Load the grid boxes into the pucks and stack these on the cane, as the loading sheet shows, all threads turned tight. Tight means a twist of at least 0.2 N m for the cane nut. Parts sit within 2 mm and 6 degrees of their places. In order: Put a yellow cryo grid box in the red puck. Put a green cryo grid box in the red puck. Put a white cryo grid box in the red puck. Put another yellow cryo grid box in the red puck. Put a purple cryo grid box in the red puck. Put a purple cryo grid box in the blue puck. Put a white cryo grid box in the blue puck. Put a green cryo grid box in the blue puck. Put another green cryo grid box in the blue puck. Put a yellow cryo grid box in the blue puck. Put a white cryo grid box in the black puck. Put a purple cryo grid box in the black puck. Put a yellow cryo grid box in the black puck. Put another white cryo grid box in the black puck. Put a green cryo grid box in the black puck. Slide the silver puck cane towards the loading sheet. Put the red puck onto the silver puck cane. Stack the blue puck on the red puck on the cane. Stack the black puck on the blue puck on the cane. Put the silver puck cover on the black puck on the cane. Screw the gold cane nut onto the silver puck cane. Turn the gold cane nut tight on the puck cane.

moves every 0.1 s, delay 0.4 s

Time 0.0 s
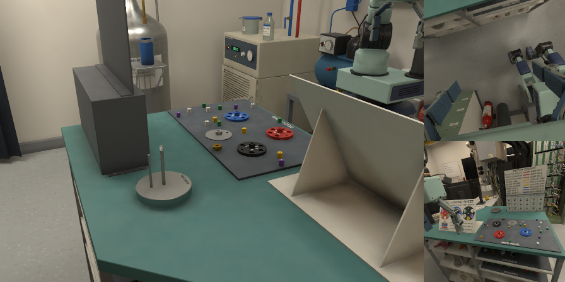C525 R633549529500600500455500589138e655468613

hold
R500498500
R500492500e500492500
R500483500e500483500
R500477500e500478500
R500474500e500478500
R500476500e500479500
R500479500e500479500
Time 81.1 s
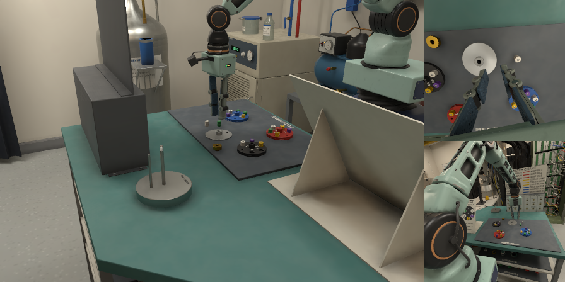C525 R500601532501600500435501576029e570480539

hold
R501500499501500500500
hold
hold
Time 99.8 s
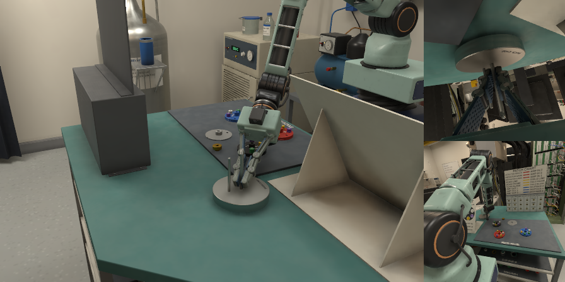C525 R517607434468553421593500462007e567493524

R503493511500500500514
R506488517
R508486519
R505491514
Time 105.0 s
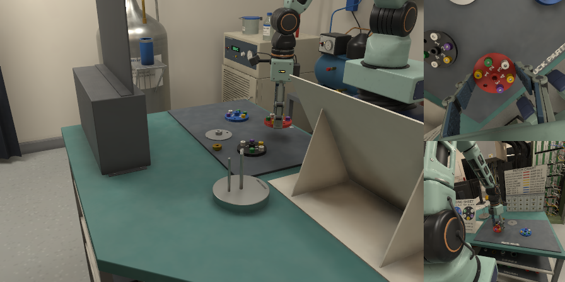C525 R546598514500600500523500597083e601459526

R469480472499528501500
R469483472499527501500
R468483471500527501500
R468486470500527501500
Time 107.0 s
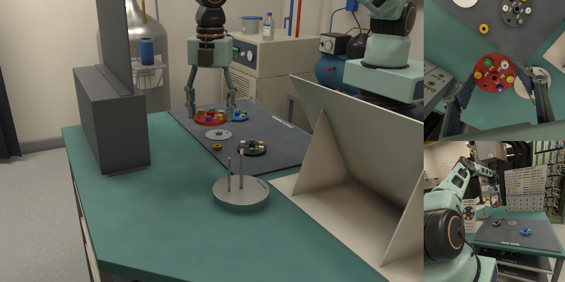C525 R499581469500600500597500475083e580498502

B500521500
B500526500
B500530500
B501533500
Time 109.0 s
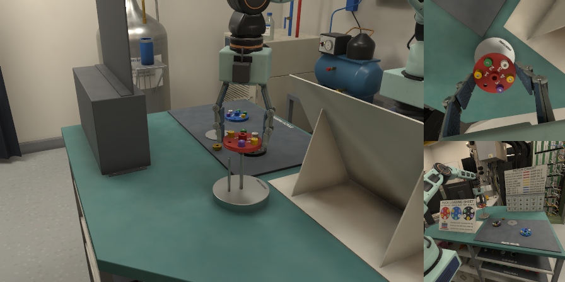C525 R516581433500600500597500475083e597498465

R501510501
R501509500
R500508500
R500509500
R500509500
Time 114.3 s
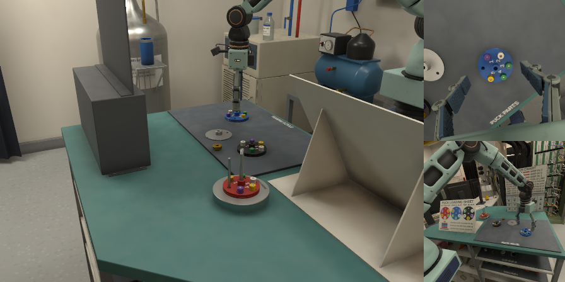C525 R520603557500600500512501599104e586480528

R499505499
R498511498
R499514499
R500513500
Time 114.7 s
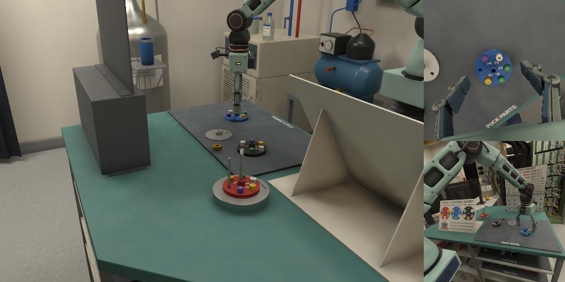C525 R520605557500600500509500600104e585481529

R500510500
R500507500500500500469
R500505500
hold
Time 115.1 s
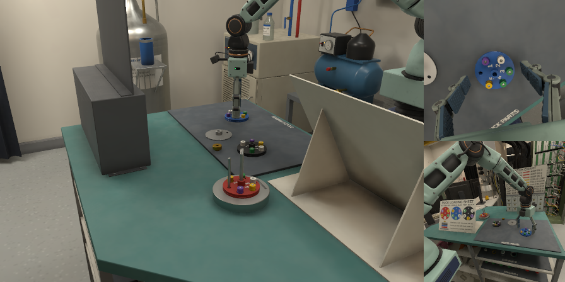C525 R520610557500600500510500600104e583484529

hold
hold
hold
hold
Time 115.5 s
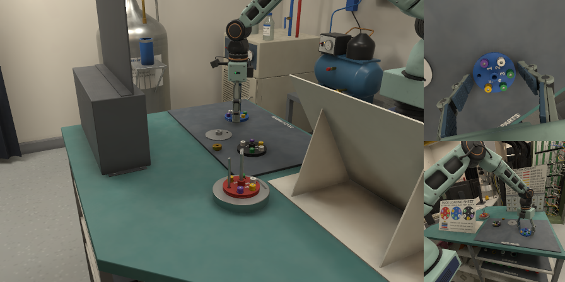C525 R520613557500600500510500600088e582486529

R500490499
R499480497
R495470486500503500500
R490467473500507500500
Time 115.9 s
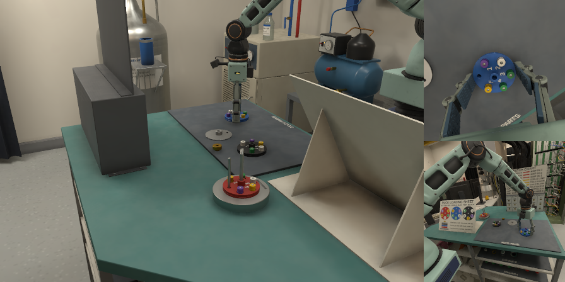C525 R520613557500600500510500600082e582486529

R486472461501510500500
R485482453500510500500
R485487451500510500500
R486488449500510500500e501503469
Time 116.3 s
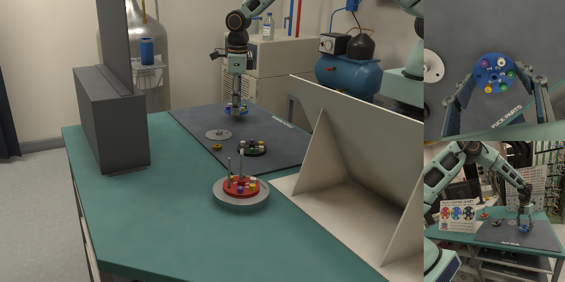C525 R518602551499600500515500599082e585480525

R488488448500510500500e502504469
R490489448500511500500
R492488449500511500500
R493488448499510501500
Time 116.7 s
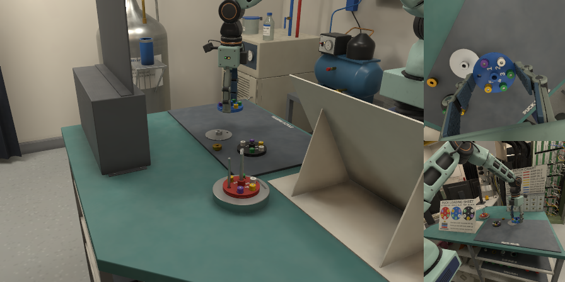C525 R512595530500600501530500595082e586480512

R495489448499510501500
R496488447499510500500
R497488447500510500500
R499488447500510500500
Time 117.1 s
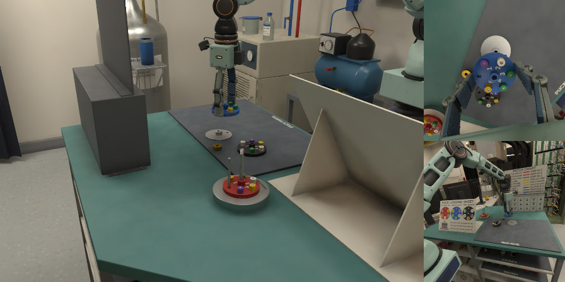C525 R508590507500600501545499589082e588482500

R501489448500510500500
R502488448499511500500
R503489448499511501500
R506491447499510501500
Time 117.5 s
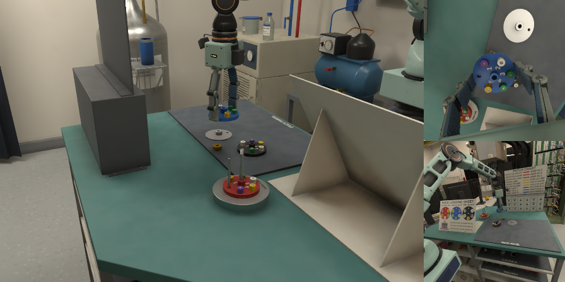C525 R507585487500600501557499582082e589484492

R508494447500510500500
R510496448500510500500
R512500449499510500500
R514502452499510500500
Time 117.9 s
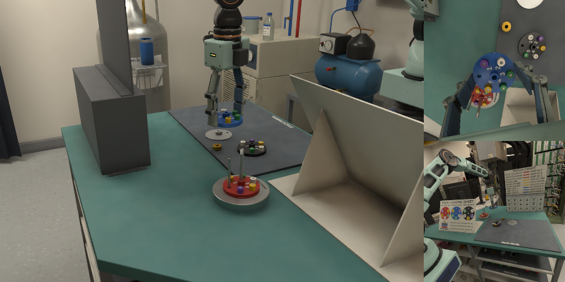C525 R509580462500600500571500571082e592488481

R511505464500510500500
R508506477499510500500
R504504489499506500500
hold
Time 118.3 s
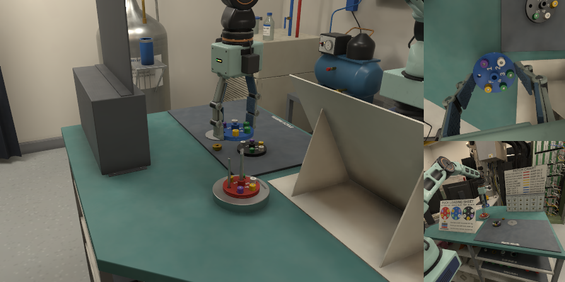C525 R514580440500600501581499559082e594494472

hold
hold
hold
R500502499500501500500
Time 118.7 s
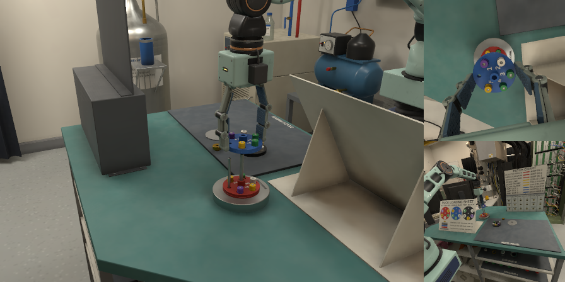C525 R516582433500600500586500551082e595496469

R499505499
R499507499
R500507500
R500508500
R500509500
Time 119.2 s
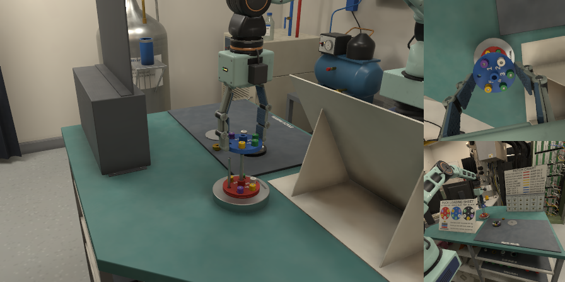C525 R516583433500600500586500551082e595497469

R500509500
R500510500
R500517500
R500525500
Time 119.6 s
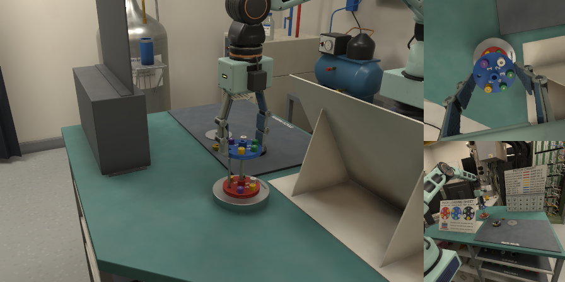C525 R516586433500600500586500551082e595499468

R500529500
R500528500
R500518500
R500509500500500501517
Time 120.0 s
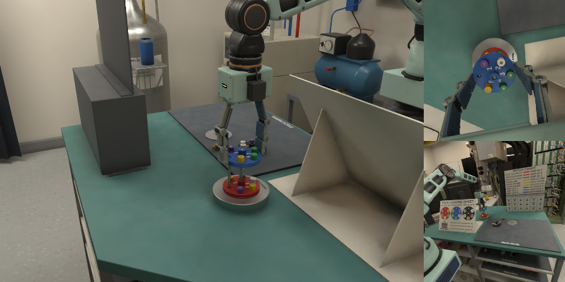C525 R516593433500600500586499551082e594502467

R500503500
R500501500500500500500
hold
hold
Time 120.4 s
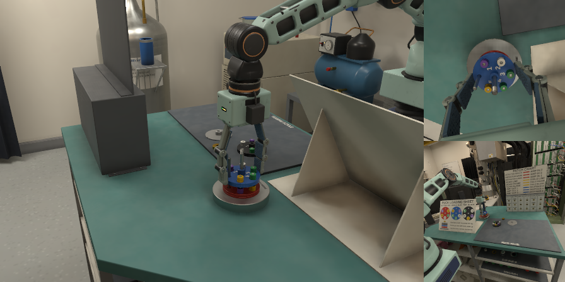C525 R516603433500600500586500551082e593505466

hold
R500490500
R500477500e505490499
R500461500
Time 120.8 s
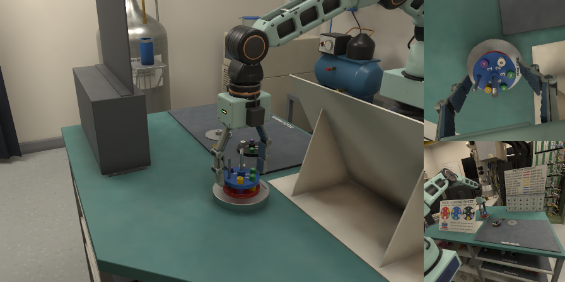C525 R516603433500600500586500551099e593505466

R500454502500498500504
R497455513500492500500
R493463526500486499500
R489480540500483499500
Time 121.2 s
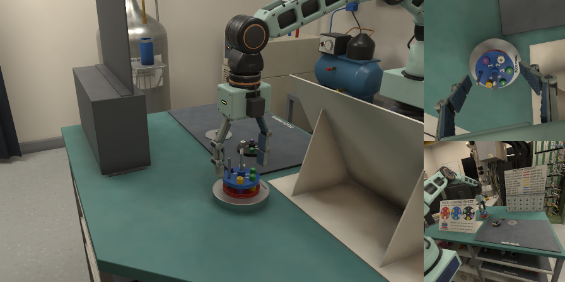C525 R516594433500600500586500551099e594501467

R488496549501482499500
R495508553501483499500
R503513553500483500500
R512517551500482500500
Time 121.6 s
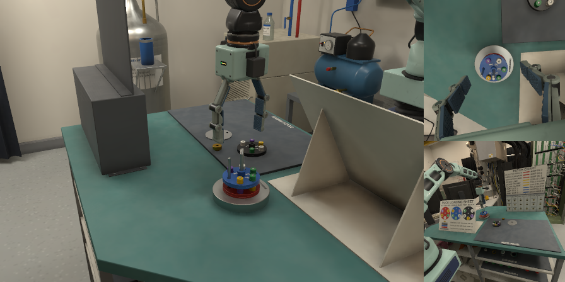C525 R513579443500600500575500566103e595492473

R518521548501482500500
R523525545501483500500
R525525542500483500500
R525529540500482499500
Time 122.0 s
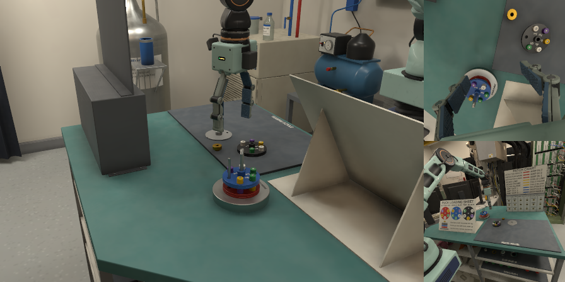C525 R513583463500600500559500581103e594485480

R522532533501483499500
R515530522501487500500
R508524511501492500500
R502513504
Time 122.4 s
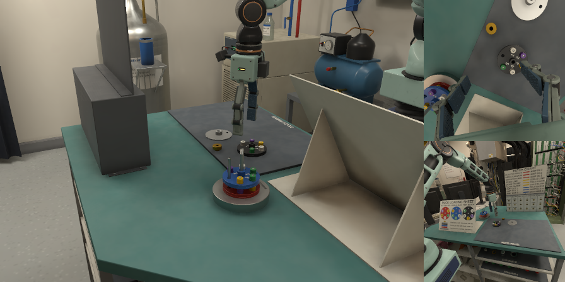C525 R522593482499600499535501594103e597476489

hold
hold
hold
R499506500
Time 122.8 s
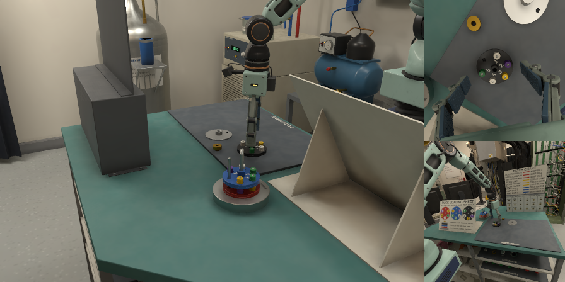C525 R528605491500600500519500598103e595476493

R499511500
R499513500
R499512500
R499511500
